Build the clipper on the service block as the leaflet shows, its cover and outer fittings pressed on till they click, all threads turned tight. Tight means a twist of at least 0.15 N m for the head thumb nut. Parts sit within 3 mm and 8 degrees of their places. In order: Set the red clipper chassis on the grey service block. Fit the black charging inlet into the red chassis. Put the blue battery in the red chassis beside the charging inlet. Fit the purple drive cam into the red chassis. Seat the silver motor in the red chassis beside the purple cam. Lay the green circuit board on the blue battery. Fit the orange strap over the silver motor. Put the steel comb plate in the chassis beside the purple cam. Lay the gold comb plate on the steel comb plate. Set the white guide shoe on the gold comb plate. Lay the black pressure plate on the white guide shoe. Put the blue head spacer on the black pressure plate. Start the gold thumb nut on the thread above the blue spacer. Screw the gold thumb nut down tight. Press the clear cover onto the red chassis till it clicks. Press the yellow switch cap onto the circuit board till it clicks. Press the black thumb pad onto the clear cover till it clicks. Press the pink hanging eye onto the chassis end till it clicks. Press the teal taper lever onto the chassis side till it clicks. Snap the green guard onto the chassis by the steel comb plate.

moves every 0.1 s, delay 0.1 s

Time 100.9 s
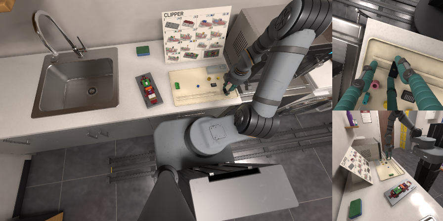C569 R601688359512599502463506407046e587561334

R500500500500500500490
R500499500
R500491500
R499481500
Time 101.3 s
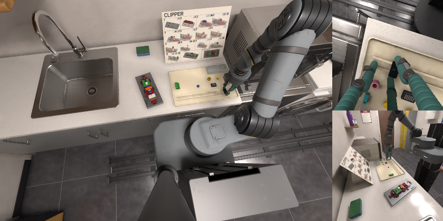C569 R601688359512599502463506407045e587561334

R492468499500504500500
R482459497500509500500
R464465494499513500500
R448476493499516501500e470485485
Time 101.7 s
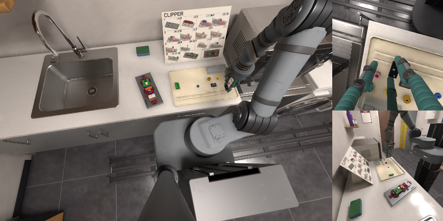C569 R597675358513599502457507410045e582551327

R441488493499517501500e469491494
R438495492499518501500e469496500
R438498491499520501500
R438499491499520501500
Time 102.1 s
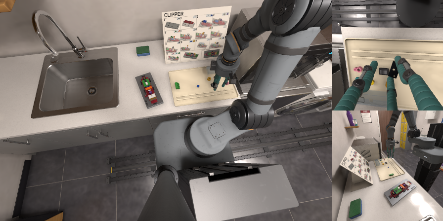C569 R573668355513599498436507424045e569547323

R438499491500520501500
R437499492500521501500
R438499491500522501500
R437499491499522501500
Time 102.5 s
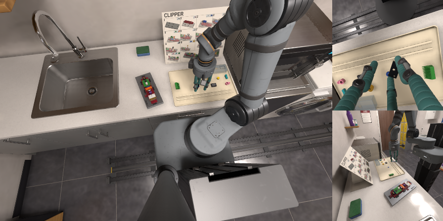C569 R546667352512599495416507447045e554546325

R437499491499521501500
R438499492500520501500
R438499492500519501500
R438499491500519501500
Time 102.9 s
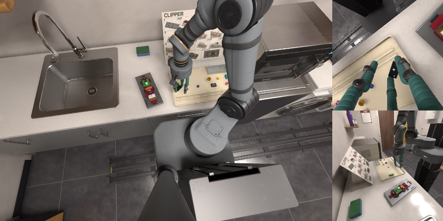C569 R519667348509599491403507476045e539548328

R438500492500518501500
R440503492500516501500e466512503
R449509493500513501500e469515503
R460513494500510501500
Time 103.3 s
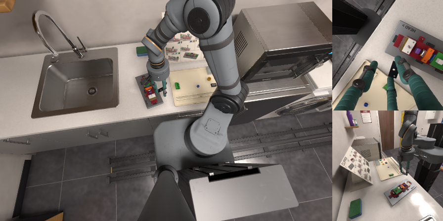C569 R492667345507599489400507503045e523552330

R477514497
R491513500501502501500
R499508501
hold
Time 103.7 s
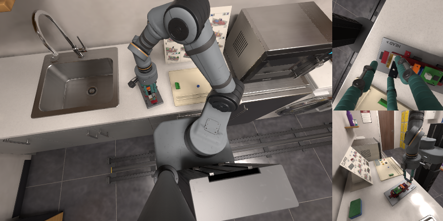C569 R480672343506599489401507513045e513557332

hold
hold
R499504500499501500500
R499507500499502500500
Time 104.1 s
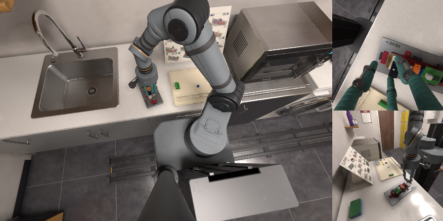C569 R481673344505599489401506513045e513557332

R499506500
R500504500
R501503500
R501503500
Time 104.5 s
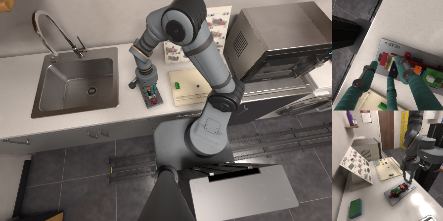C569 R480675344505599488401507514045e512559333

R500502500
hold
hold
R500505500
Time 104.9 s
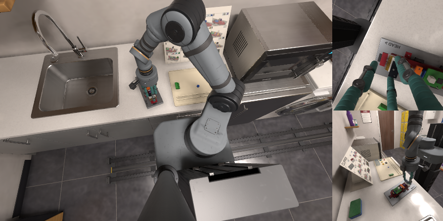C569 R480676344505599488401507514045e511559333

R500510500
R500510500
R500506500
R500504500
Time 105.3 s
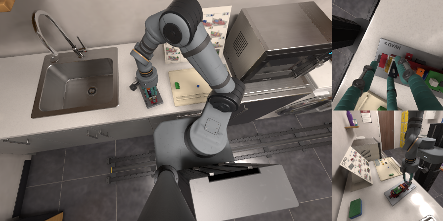C569 R480680344505599488401507514045e510561334

R500503500500501500514
hold
R500502500500500500500
hold
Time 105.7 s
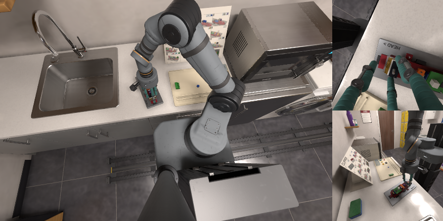C569 R480681344505599488401506515052e509562335

R500499500
R500492500
R502484501500500500467
R512476504501498500500
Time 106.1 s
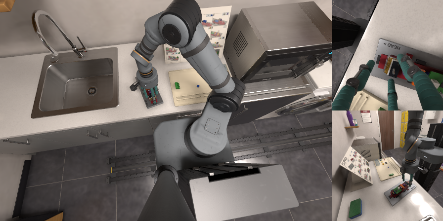C569 R480680344505599488401506515060e510561334

R525472509501497501500
R541481514501496501500
R552493518502494501500
R556501520502493500500
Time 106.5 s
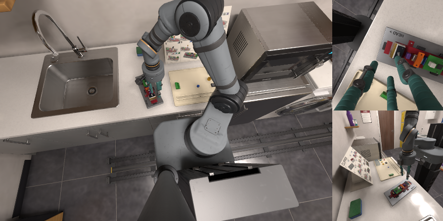C569 R491670347504599490401505511041e522554332

R556503520502494500500
R554504519503494501500
R555504519503493501500
R555504519503493501500
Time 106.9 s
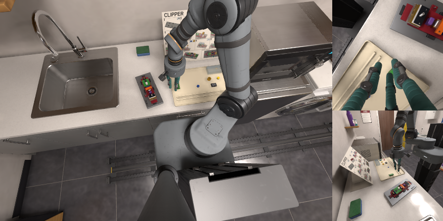C569 R515671356502600494400502501027e538551332

R554505520503493501500
R554507520502493500500
R552509518502494500500e531509506
R542513515502496500500
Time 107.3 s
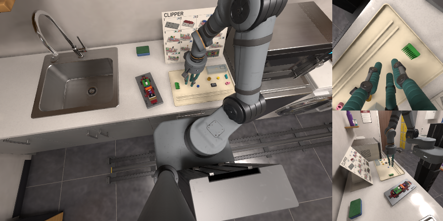C569 R540673364501600498400500490027e553551335

R532517510502497500500
R517517507
R505513503
R500507501
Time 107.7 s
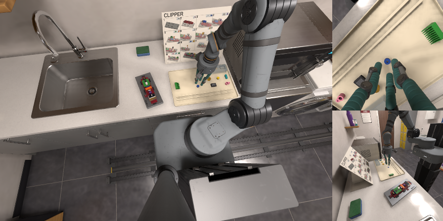C569 R554680369500600500401500485027e561556339

hold
hold
hold
R500506500
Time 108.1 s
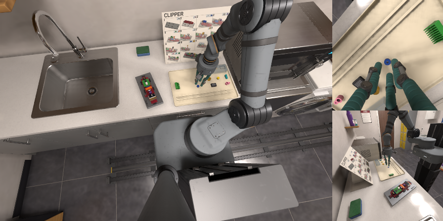C569 R554682369500600500401500486027e561557340

R500513500
R500517500
R500518500
R500514500
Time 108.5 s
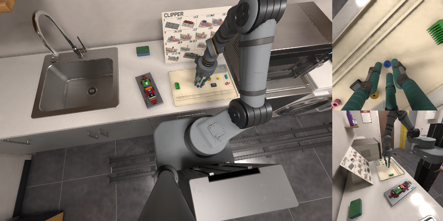C569 R554687369500600500401500486027e560561343

R500508500500500500473
R500503500
hold
hold
